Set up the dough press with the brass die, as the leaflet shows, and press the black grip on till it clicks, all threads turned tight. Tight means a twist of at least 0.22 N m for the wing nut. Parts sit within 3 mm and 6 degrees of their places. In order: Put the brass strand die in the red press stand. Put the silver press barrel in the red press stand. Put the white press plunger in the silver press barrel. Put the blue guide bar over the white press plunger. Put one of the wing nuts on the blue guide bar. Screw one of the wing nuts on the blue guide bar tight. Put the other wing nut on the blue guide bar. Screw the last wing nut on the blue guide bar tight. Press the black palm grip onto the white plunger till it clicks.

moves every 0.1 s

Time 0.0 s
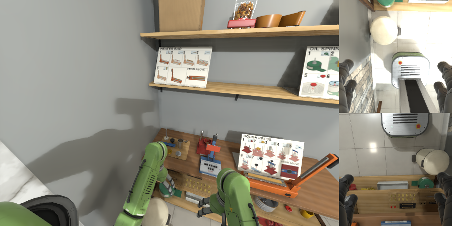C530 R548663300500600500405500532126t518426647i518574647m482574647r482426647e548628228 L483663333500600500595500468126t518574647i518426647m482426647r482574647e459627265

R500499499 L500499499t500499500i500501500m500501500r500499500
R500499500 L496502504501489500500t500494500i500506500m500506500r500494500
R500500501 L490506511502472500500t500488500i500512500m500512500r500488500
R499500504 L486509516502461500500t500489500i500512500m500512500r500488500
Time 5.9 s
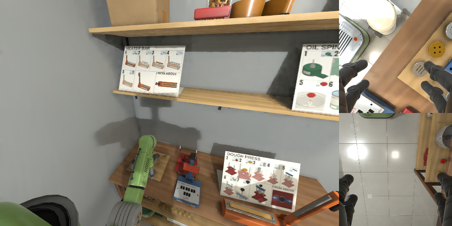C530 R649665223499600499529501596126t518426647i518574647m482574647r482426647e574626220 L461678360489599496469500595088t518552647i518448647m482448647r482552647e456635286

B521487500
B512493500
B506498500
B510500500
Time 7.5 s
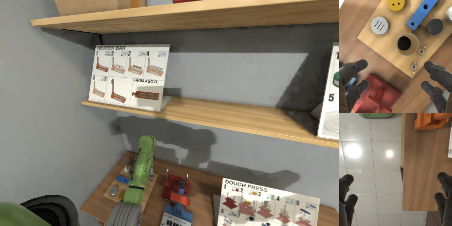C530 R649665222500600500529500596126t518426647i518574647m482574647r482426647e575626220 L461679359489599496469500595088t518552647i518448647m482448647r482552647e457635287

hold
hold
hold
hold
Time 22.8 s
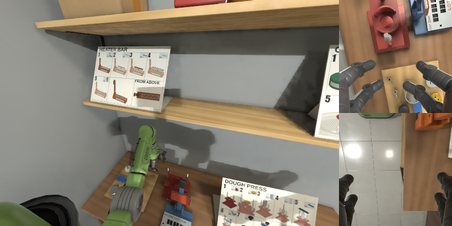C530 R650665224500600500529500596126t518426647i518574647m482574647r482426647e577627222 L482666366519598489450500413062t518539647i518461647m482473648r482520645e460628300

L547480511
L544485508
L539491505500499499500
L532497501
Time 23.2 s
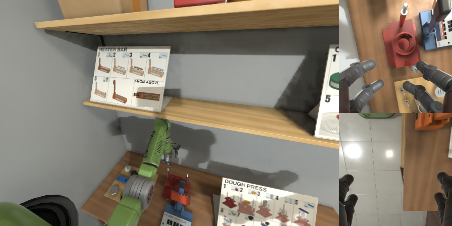C530 R650666223500600500529500596126t518426647i518574647m482574647r482426647e576627222 L502660370519597488451499413062t518539647i518461647m482473648r482520645e469623307

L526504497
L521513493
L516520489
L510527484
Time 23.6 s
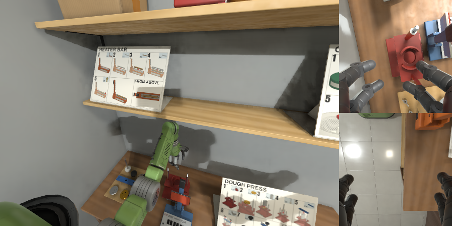C530 R649666223500600500529500596126t518426647i518574647m482574647r482426647e576627222 L512665367519597489451500413062t518539647i518461647m482473648r482520645e474629306

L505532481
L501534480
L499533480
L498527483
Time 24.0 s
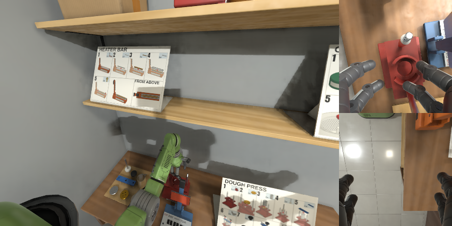C530 R649666223500600500529500596126t518426647i518574647m482574647r482426647e576627222 L514679359520597489451500413062t518539647i518461647m482473648r482520645e472640298

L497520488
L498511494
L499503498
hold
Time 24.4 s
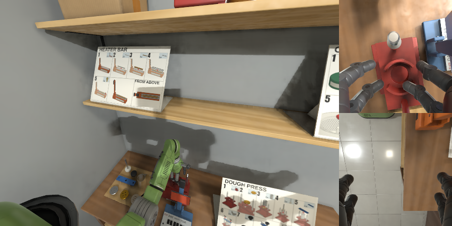C530 R650666224500600500529500596126t518426647i518574647m482574647r482426647e577627222 L513685356520597489451500413062t518539647i518461647m482473648r482520645e471644295

hold
L492493501t500500499m500488498r500519501
L485487503t500505499i500494500m500482498r500525501
L474488505t500511500i500488500m500478499r500527501
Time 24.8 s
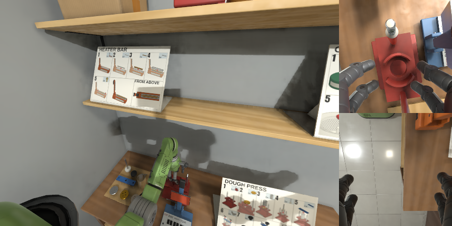C530 R649666224500600500529500596126t518426647i518574647m482574647r482426647e576627222 L509682357520597489451500413068t518542646i518458647m482461647r482538647e470643295

L464492507500501500500t500512500i500488500m500483500r500518500
L454496507r500510500
L448499505500501500500t500503500
L446504498
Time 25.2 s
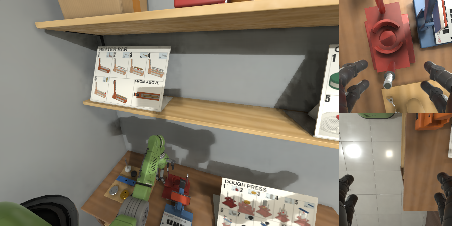C530 R650665223500600500529500596126t518426647i518574647m482574647r482426647e577627222 L489681360520597489450501413087t518552647i518449647m482448647r482551647e463642295

L446507492500501501500
L446509488500502501500
L446510487
L446511487499501501500
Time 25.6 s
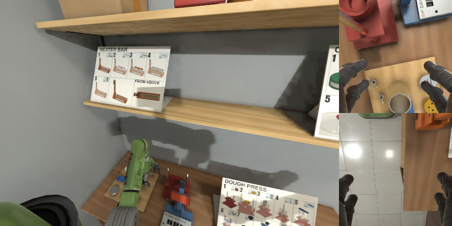C530 R650665224500600500529500596126t518426647i518574647m482574647r482426647e577627222 L466685355520597489448501414087t518552647i518448647m482448647r482552647e455643289

L446512487499501501500
L447513487500502501500
L447514486
L448515486
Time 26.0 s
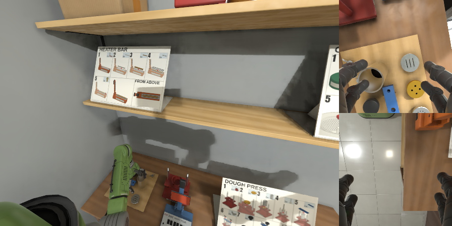C530 R650665224500600500529500596126t518426647i518574647m482574647r482426647e577627222 L443690350520597489447501415087t518552647i518448647m482448647r482552647e448644284

L451518486
L458520488
L466522491
L478522494
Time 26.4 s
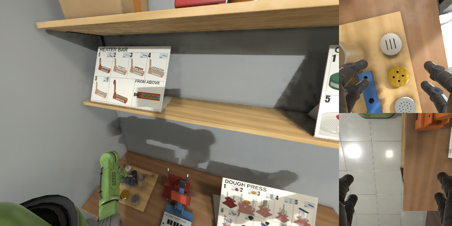C530 R650665224500600500529500596126t518426647i518574647m482574647r482426647e577627222 L427699346520597488447500415087t518552647i518448647m482448647r482552647e443646282

L489520497
L496512498
L499503499
hold
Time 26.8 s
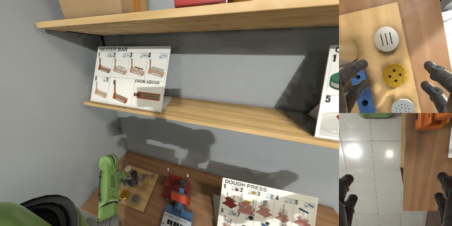C530 R650665224500600500529500596126t518426647i518574647m482574647r482426647e577627222 L425704345519597488447500415087t518552647i518448647m482448647r482552647e442648282

hold
L500510499500501500500t500494500i500503500m500502500r500498500
L500520499t500492500i500508500m500507500r500492500
L500523499t500492500i500512500m500511500r500489500
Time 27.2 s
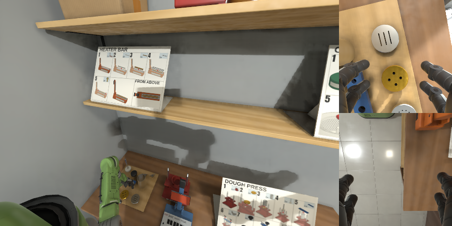C530 R650665224500600500529500596126t518426647i518574647m482574647r482426647e577627222 L425709345519597488446500416077t518546647i518453647m482452647r482547647e442650282

L500521499t500492500i500505500m500511500r500490500
L500516499i500505500m500504500r500495500
L500511499t500506500i500502500r500499500
L499505499t500498500i500512499m500511499r500490499
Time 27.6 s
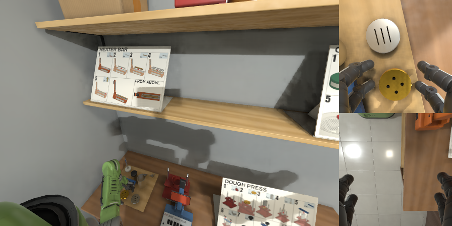C530 R650665224500600500529500596126t518426647i518574647m482574647r482426647e577627222 L425716345519597488446500416067t518541647i518459647m482458647r482541647e443651281

Lt500498500i500502500m500502500r500499500
Lt500493499i500506499m500507499r500493499
L500500500t500499500i500496500m500497500r500504500
Lm500497500
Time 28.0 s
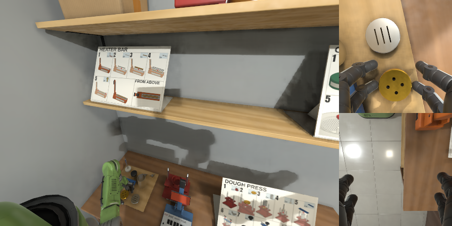C530 R650665224500600500529500596126t518426647i518574647m482574647r482426647e577627222 L425716345519597488446500416059t518539647i518463646m482463646r482536646e443651281

Lt500501500m500507500r500494500
Lm500504502r500496502
Lm500510499r500490499
Lm500510498r500490498
Lm500510498r500490498
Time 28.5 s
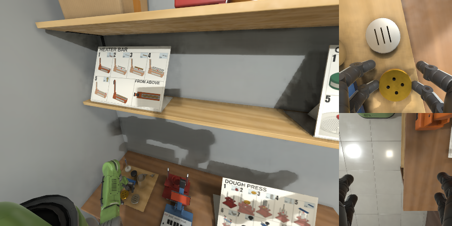C530 R650665224500600500529500596126t518426647i518574647m482574647r482426647e577627222 L425716345519597488446500416062t518539646i518461646m482467647r482534647e443651281

Lr500491499
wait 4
L499498499
L499496499
L500493499
L500491499
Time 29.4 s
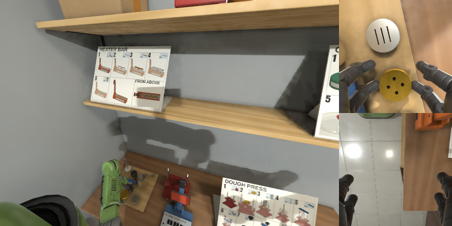C530 R650665224500600500529500596126t518426647i518574647m482574647r482426647e577627222 L425715345519598488446500416062t518539646i518461646m482467647r482534647e443651281

L500491499
L499490499
L500490499
L500492500
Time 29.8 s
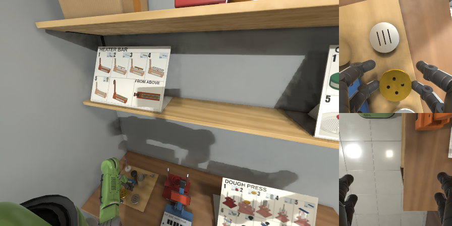C530 R650665224500600500529500596126t518426647i518574647m482574647r482426647e577627222 L425711345519597488446500416062t518539646i518461646m482467647r482534647e443651281

L500495500
hold
hold
L499499499
L499497499
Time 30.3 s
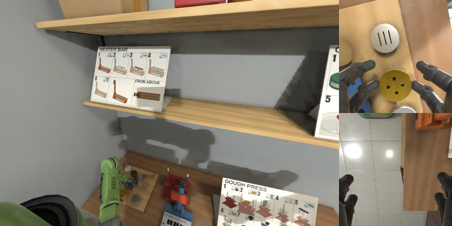C530 R650665224500600500529500596126t518426647i518574647m482574647r482426647e577627222 L425710345519597488446500416062t518539646i518461646m482467647r482534647e443650281

L501490500
L504481502
L512473507
L519468511
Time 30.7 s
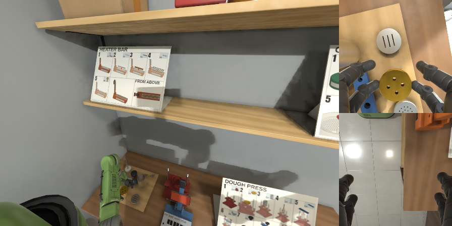C530 R650665224500600500529500596126t518426647i518574647m482574647r482426647e577627222 L428703346519598488446500416062t518539646i518461646m482467647r482534647e443648282

L528467516500499500500
L535469521
L539472524
L541475525499499499500
